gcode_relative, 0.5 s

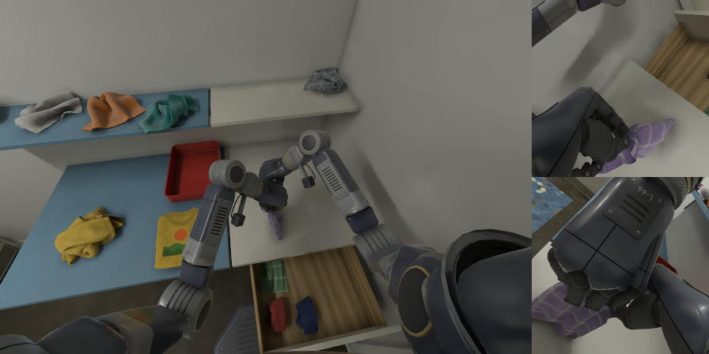R 496 -103 942, 5 0 -100, 12 99 1, 0, tips 19 44 124, 20 59 124, 8 52 126, -13 50 121, -27 52 109. L 421 -97 941, 17 -4 -98, 19 98 -1, 0, tips 13 -33 124, 17 -47 124, 4 -46 126, -12 -47 122, -27 -49 109. Base. Head -10 52. Camera 113 -19 1519, 60 -10 -79, -17 -98 0

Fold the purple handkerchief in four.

T1 G91 G1 X-20.0 Y-15.7 Z25.6 A-0.3 B-0.4 C5.0 S0.0
T2 G91 G1 X-22.1 Y-21.5 Z25.4 A2.4 B-0.4 C3.0 S0.0
